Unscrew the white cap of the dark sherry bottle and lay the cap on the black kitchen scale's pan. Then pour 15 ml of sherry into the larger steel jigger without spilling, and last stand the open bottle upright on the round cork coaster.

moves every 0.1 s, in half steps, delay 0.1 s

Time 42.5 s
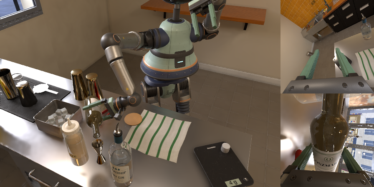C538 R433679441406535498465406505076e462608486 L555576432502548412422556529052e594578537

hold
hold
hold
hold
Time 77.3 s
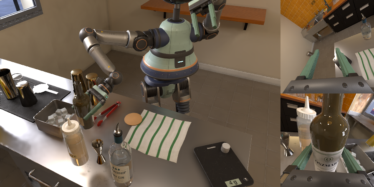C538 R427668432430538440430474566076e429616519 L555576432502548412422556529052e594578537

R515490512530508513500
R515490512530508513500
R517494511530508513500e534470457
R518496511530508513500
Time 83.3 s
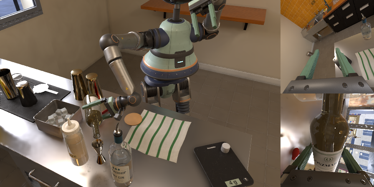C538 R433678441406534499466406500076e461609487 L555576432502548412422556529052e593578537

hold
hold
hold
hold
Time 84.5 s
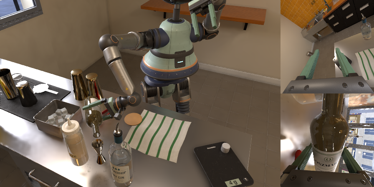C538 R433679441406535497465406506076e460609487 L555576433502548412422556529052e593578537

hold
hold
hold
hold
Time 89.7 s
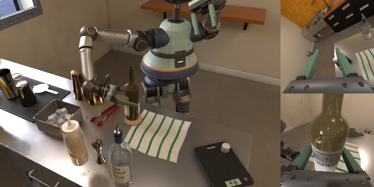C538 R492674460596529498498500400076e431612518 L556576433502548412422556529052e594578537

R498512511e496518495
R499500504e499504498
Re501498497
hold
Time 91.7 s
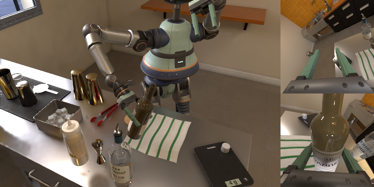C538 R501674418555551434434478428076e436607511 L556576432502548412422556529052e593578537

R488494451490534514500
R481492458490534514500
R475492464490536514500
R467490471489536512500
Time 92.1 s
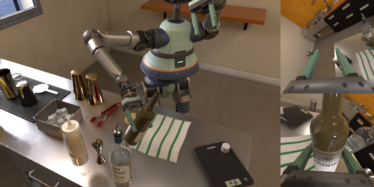C538 R497674408526550418420464452076e438612506 L556576432502548412422556529052e593578537

R457490479491536511500
R448488490493536511500
R441486501495536510500
R426486513497536510500e491506510
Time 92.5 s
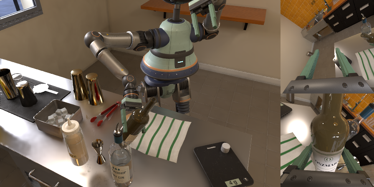C538 R487673406502548412413457474076e439612504 L556576432502548412422556529052e593579537

R417484522499534509500
R409484531501536508500
R404482535501536508500
R404484539502536512500
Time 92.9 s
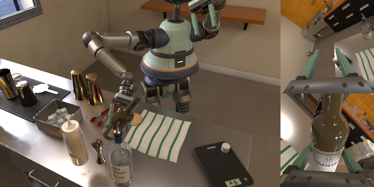C538 R467670412476547415412452498076e434615510 L556576432502548412422556529052e594578537

R408488540503534514500
R414492540506534517500
R425496540508530518500e494508508
R440500542512528517500
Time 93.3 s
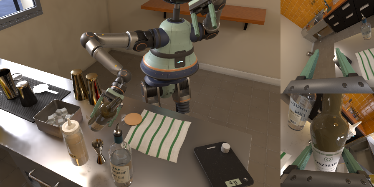C538 R449669421451546426420442516076e431618514 L556576432502548412422556529052e594578537

R455504543514530516500
R467500541513532514500
R475498538510534511500
R476494534510536509500
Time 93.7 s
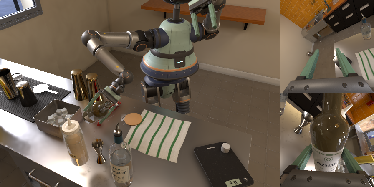C538 R441670429431547444431433529076e436612509 L556576432502548412422556529052e593579537

R476494534510536509500
R479494532510534511500
R482496534515532512500
R485498530519528513500
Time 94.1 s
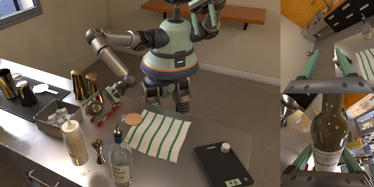C538 R435670437415544472448424540076e444607501 L556576432502548412422556529052e593578537

R488504525524522515500
R491514518530514515500
R498520511534506512500e545496466
R499522509536502511500e546498467
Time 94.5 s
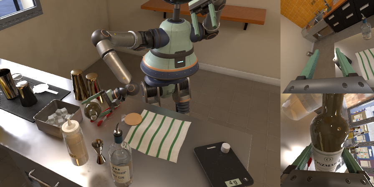C538 R433673440409540488458413528076e453607493 L555576432502548412422556529052e593579537

R500522506536500511500
R500520506530498509500
R500514506523498507500
R501506504516500505500
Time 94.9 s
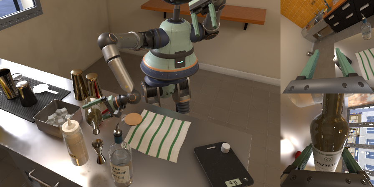C538 R433678441407535496464407508076e459609488 L555576432502548412422556529052e593579537

R501500502510500503500
R503492501507500502500
R501488504507500502500
R503488501505500502500
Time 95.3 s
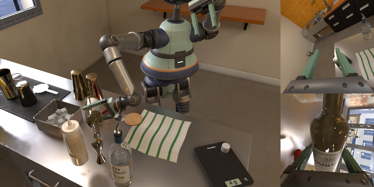C538 R433678441406534499466406502076e461609487 L555576432502548412422556529052e593579537

R501490502505500502500
R501490502
R501490502
hold
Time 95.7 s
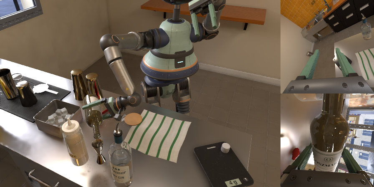C538 R433677441406533499467406500076e461609487 L555576432502548412422556529052e593579536

R503492501503500501500
hold
hold
hold
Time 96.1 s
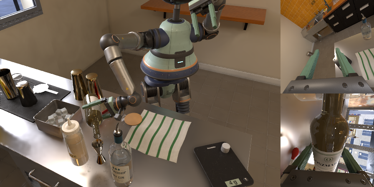C538 R433677441406533500467406499076e461609487 L555576432502548412422556529052e593579536

hold
hold
hold
hold
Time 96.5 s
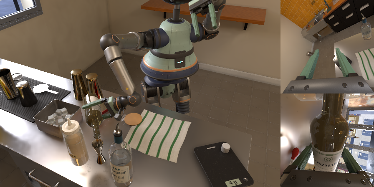C538 R433677441406533500467406499076e461609487 L555576432502548412422556529052e593579536

hold
hold
hold
hold
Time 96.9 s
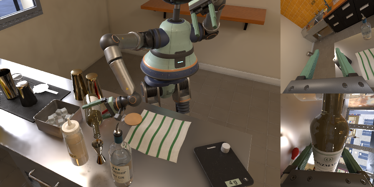C538 R433677441406533500467406499076e461609487 L555576432502548412422556529052e593579536

hold
hold
hold
hold
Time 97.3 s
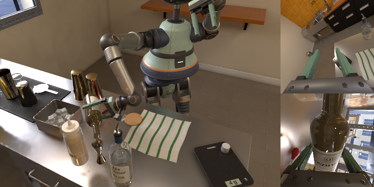C538 R433677441406533500467406499076e461609487 L555576432502548412422556529052e593579536

hold
hold
hold
hold
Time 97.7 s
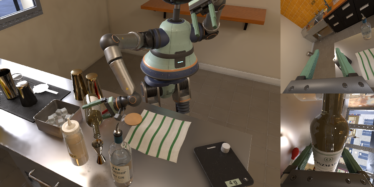C538 R433677441406533500467406499076e461609487 L555576432502548412422556529052e593579536

hold
hold
hold
hold
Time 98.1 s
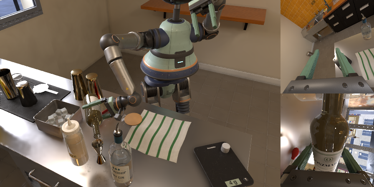C538 R433677441406533500467406499076e461609487 L555576432502548412422556529052e593579536

hold
hold
hold
hold
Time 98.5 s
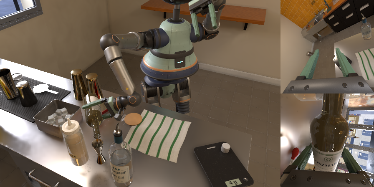C538 R433677441406533500467406499076e461609487 L555576432502548412422556529052e593579536

hold
hold
hold
hold
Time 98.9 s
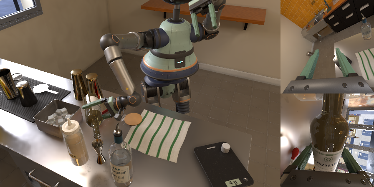C538 R433677441406533500467406499076e461609487 L555576432502548412422556529052e593579536

hold
hold
hold
hold
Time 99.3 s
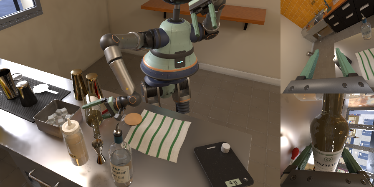C538 R433677441406533500467406499076e461609487 L555576432502548412422556529052e593579536

hold
hold
hold
hold
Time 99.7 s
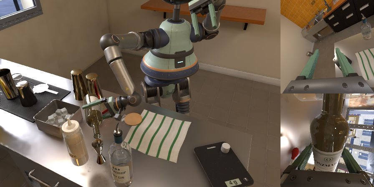C538 R433677441406533500467406499076e461609487 L555576432502548412422556529052e593579536

hold
hold
hold
hold
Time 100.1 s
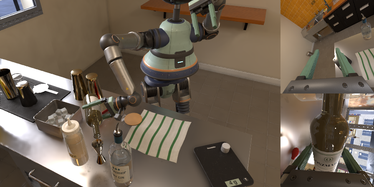C538 R433677441406533500467406499076e461609487 L555576432502548412422556529052e593579536

hold
hold
hold
hold
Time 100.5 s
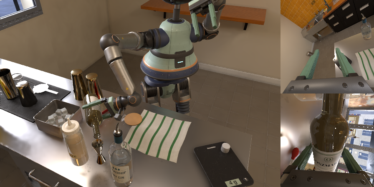C538 R433677441406533500467406499076e461609487 L555576432502548412422556529052e593579536

hold
hold
R503502501497500499500
R503508501490500497500
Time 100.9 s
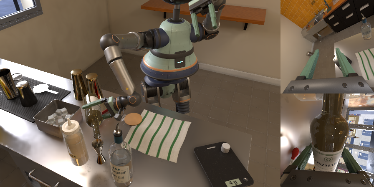C538 R433678441406534499466406500076e461609487 L556576432502548412422556529052e593579536

R503504501490500497500
R503496501493500498500
hold
hold
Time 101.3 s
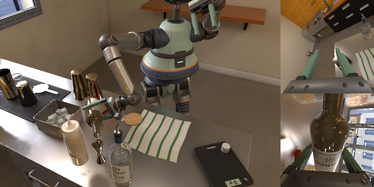C538 R433679441406535497465407506076e460609487 L556576432502548412422556529052e593579536

hold
hold
hold
hold
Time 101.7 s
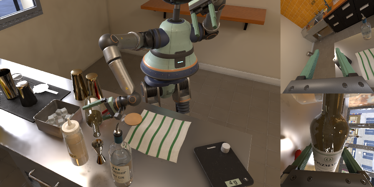C538 R433679441406535497465407506076e460609487 L556576432502548412422556529052e593579536

hold
hold
hold
hold
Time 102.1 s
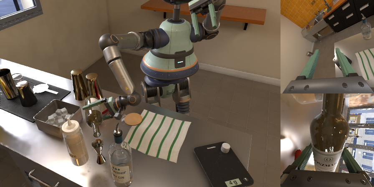C538 R433679441406535497465407506076e460609487 L555576432502548412422556529052e593579536

hold
hold
hold
hold
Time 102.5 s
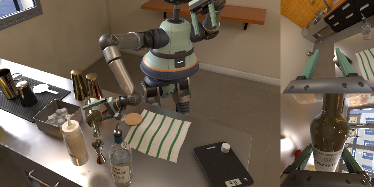C538 R433679441406535497465407506076e460609487 L555576432502548412422556529052e593579536

hold
hold
hold
hold
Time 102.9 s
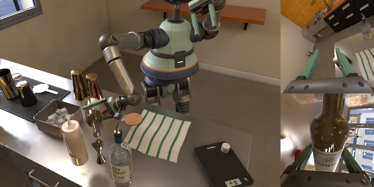C538 R433679441406535497465407506076e460609487 L555576432502548412422556529052e593579536

hold
hold
hold
hold
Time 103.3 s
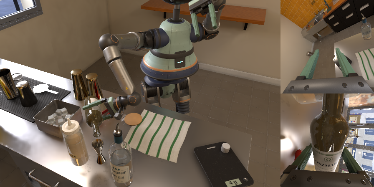C538 R433679441406535497465407506076e460609487 L555576432502548412422556529052e593579536

hold
hold
hold
hold
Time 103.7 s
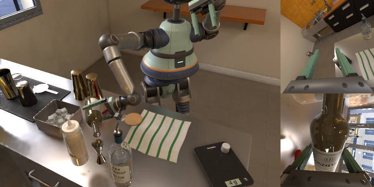C538 R433679441406535497465407506076e460609487 L555576432502548412422556529052e593579536

hold
hold
hold
hold
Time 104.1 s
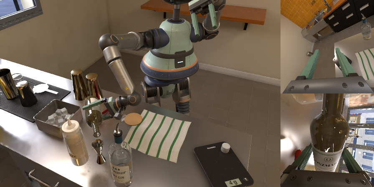C538 R433679441406535497465407506076e460609487 L555576432502548412422556529052e593579536

hold
hold
hold
hold
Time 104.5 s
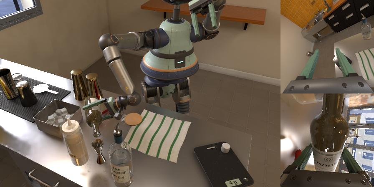C538 R433679441406535497465407506076e460609487 L555576432502548412422556529052e593579536

hold
hold
hold
hold
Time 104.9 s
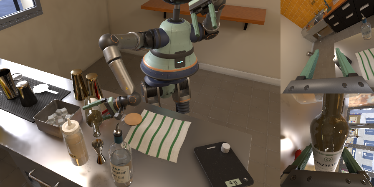C538 R433679441406535497465407506076e460609487 L555576432502548412422556529052e593579536

hold
hold
hold
hold
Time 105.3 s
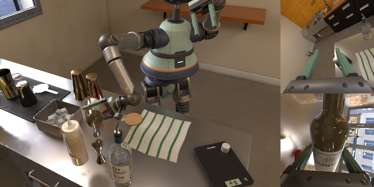C538 R433679441406535497465407506076e460609487 L555576432502548412422556529052e593579536

hold
hold
hold
hold
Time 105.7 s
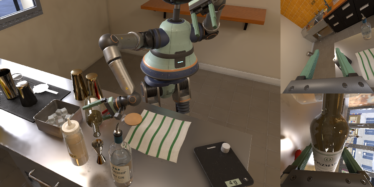C538 R433679441406535497465407506076e460609487 L555576432502548412422556529052e593579536

hold
hold
hold
hold
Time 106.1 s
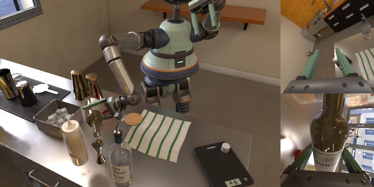C538 R433679441406535497465407506076e460609487 L555576432502548412422556529052e593579536

hold
hold
hold
hold
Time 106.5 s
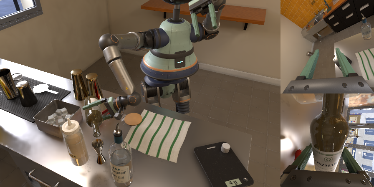C538 R433679441406535497465407506076e460609487 L555576432502548412422556529052e593579536

hold
hold
hold
hold
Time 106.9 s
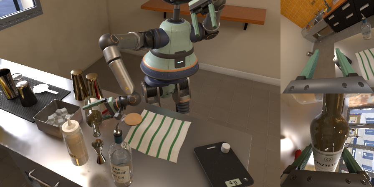C538 R433679441406535497465407506076e460609487 L555576432502548412422556529052e593579536

hold
hold
hold
hold
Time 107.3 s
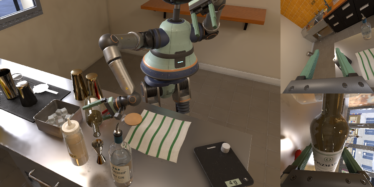C538 R433679441406535497465407506076e460609487 L555576432502548412422556529052e593579536

hold
hold
hold
hold
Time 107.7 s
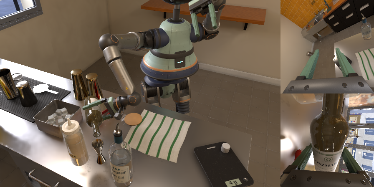C538 R433679441406535497465407506076e460609487 L555576432502548412422556529052e593579536

hold
hold
hold
hold
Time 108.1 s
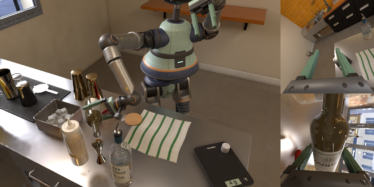C538 R433679441406535497465407506076e460609487 L555576432502548412422556529052e593579536

hold
hold
hold
hold
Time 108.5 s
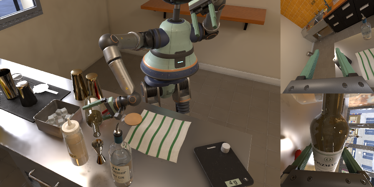C538 R433679441406535497465407506076e460609487 L555576432502548412422556529052e593579536

hold
hold
hold
hold
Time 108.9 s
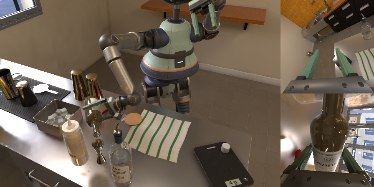C538 R433679441406535497465407506076e460609487 L555576432502548412422556529052e593579536

hold
hold
hold
hold
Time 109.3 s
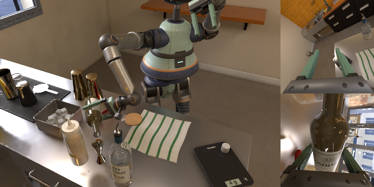C538 R433679441406535497465407506076e460609487 L555576432502548412422556529052e593579536

hold
hold
hold
hold
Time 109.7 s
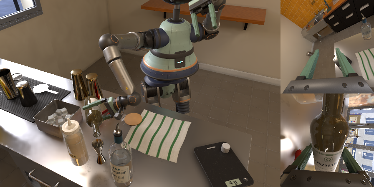C538 R433679441406535497465407506076e460609487 L555576432502548412422556529052e593579536

hold
hold
hold
hold
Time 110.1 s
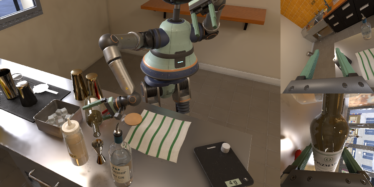C538 R433679441406535497465407506076e460609487 L555576432502548412422556529052e593579536

hold
hold
hold
hold
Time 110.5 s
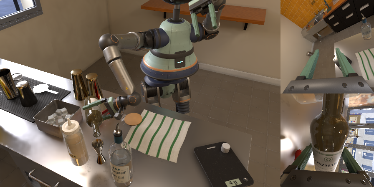C538 R433679441406535497465407506076e460609487 L555576432502548412422556529052e593579536

R502488499493502498500
R504480499484502495500
R503472497475500494500
R503468497470500493500
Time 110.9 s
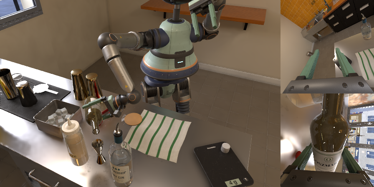C538 R433675441408538492461410520076e457607490 L556576432502548412422556529052e593579536

R505466496468500492500
R509468497469500489500
R525474493471496489500
R547480488471490489500
